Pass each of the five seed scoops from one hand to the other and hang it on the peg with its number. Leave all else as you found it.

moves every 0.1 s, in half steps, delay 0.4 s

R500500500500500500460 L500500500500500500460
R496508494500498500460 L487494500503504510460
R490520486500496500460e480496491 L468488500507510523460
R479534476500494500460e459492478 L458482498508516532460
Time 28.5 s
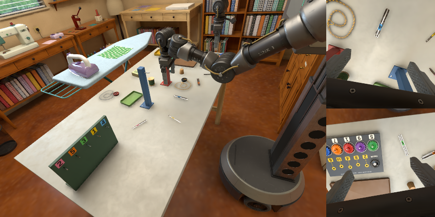C540 R575603527500600500465500406110e613516570 L493614450500600500465500406110e553582407

R467544466500492500460e443494468 L456478500507518534460
R460556457500488500460 L457472502507518534460
R454564448500486500473 L459470507507518536472
R454572448499484502500 L463466509505520535500
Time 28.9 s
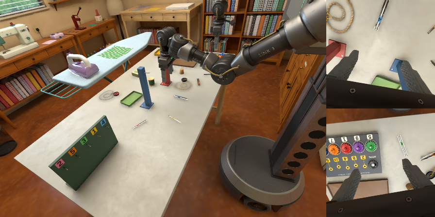C540 R574606525500600500467500406075e611517569 L489613451489599503461499408076e553584405

R457578452499484502500 L464466507504520533500
R469580462500484500500 L465464505504520533500
R481574476500486500500 L465462505503522535500
R489558488499490502500 L469462504503522535500
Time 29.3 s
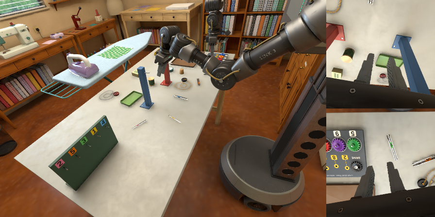C540 R563620514500600500477500403026e595523558 L479606452463592511448490415026e551587397

R496546494499492502500 L470460507503522535500
R500526500 L474460508501522534500
R500510500 L475458506499522534500
R500502500 L479458506499524534500
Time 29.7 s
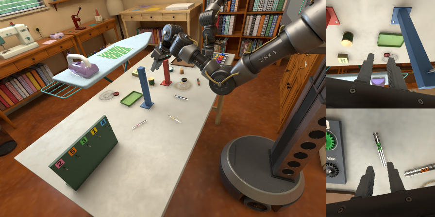C540 R559634509501600500486500401026e589532552 L473599453446582519441479422026e549587391

L483458507500524532500
L487460508498524531500
L490458511497524533500
L494458513497524533500
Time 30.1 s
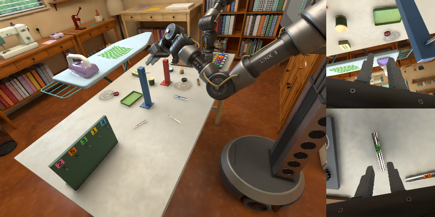C540 R558639509500600500489500401026e588537550 L467589454430564531436461434026e543586378

L498460512497524533500
L501470509498518525500
hold
L501496503499502502500
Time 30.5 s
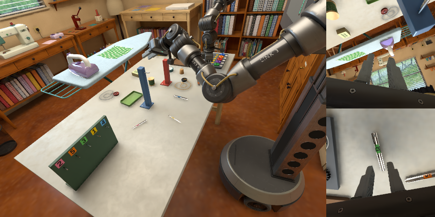C540 R558639509500600500489500401026e589537550 L465582456423550541436447445026e538582370

hold
R500500500500500500496
R500510500
R501524498
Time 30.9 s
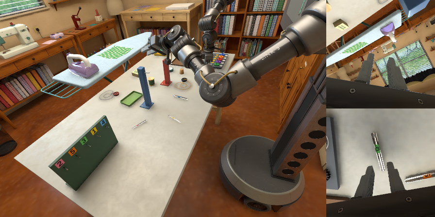C540 R558639508500600500489500401026e589537550 L465577458422540548439438452026e534578363

R501534498
R500536500
R499530502
R500520500
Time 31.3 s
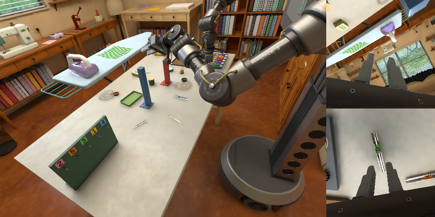C540 R558641509500600500489500401022e589538550 L465577458422540548439437452026e534578363

R501510498
R501504498
hold
hold
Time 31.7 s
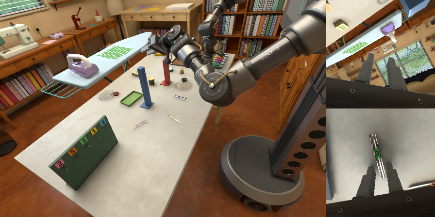C540 R558648509500600500489500401022e589543548 L465577458422540548439437452026e534578363

R500502500500500500478
hold
hold
hold
hold
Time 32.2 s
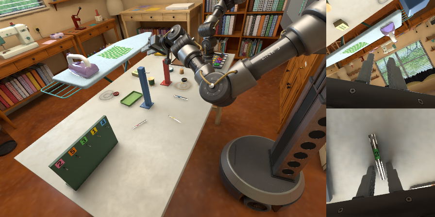C540 R558648508500600500489500401022e589543548 L465577458422540548439437452026e534578363

hold
R500500500 L500500500499502502500
R500488500 L506498502499512504500
R499474497497498501500 L514496503495520509500
R496458492490494503500 L523494501494528513500
R496446488482488502500 L531496502493534514500
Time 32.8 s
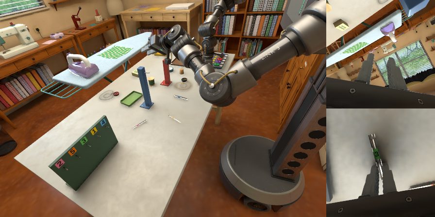C540 R558648508500600500489500401009e589543548 L465577458422540548439437452026e534578363

R491436482473484504500e528458537 L536494500494536517500
R487428477468480506500 L540494501494536519500
R484426471468478508500 L540494501495534520500
R479428468467480510500 L540494501495534520500
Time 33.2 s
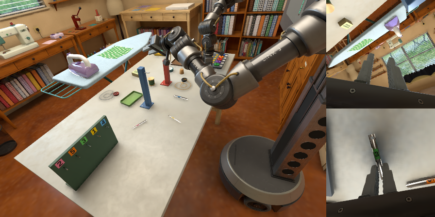C540 R558643508499600497491497400009e590540551 L467576458426537556437432462026e535579359

R477432463466480512500 L540494499497534522500
R474434459466480512500 L540492499499532523500
R471434456466482514500 L542494500499532523500
R471436454468482514500 L540494499500532523500
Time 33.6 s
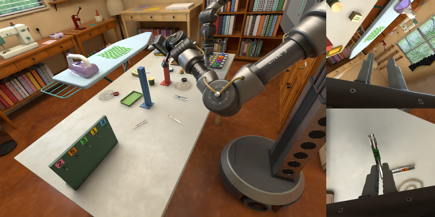C540 R555627502496596474507474404009e598531559 L476575458440530574440422483026e535578347

R469438454469482517500e507492504 L540494499502532526500
R467438453469484517500 L542492500502530526500
R466438450467484516500 L543492498504530527500
R469442449468484519500 L541494497504530527500
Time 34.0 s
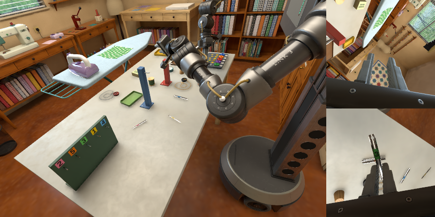C540 R549613494493587451523453415009e601530562 L485574458454523586452412498026e536577340

R466440450468486521500 L541494497506530527500
R467440453468488521500 L541492497507528528500
R467438453468488521500 L543492498509528529500
R467438453469488523500 L541492497509526529500
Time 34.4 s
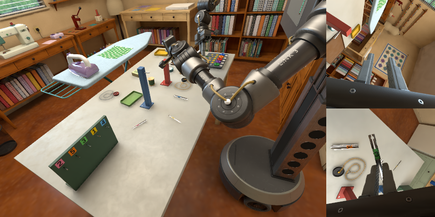C540 R542600483491572431539439431009e601530562 L494572458470514594470405505026e538575335

R467436455469490523500 L542494495510526527500
R471438456469492523500e491520490 L542494495512526527500
R475444462469492523500 L542492495514524528500
R480450472471494524500 L542492495514524528500
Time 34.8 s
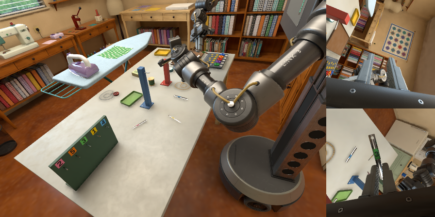C540 R536587473489553416555433450009e599534560 L503570458488505599491400504026e538575332

R486460480474496521500 L537492496516524529500
R492472487480496523500 L531494496516522527500
R496486492491490544500 L524496498516520522500
R499496497505486567500 L518496498513514519500
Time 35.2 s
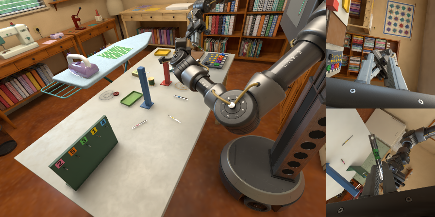C540 R530576465487534407567434467009e598537558 L510569457504497600509400497026e538575331

R500500500512484589500 L509498499507508511500
R500498500514482602500e495476502
R502498501514480608500
R502500501516480609500
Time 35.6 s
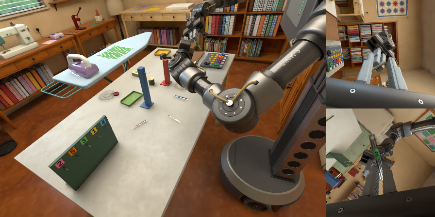C540 R528569462487518402586453480009e598541557 L517568456522487597527406481026e537574333

R500502500516482609500e495472502
R500500500516480609500
R500500500516480609500
R500500500516480609500
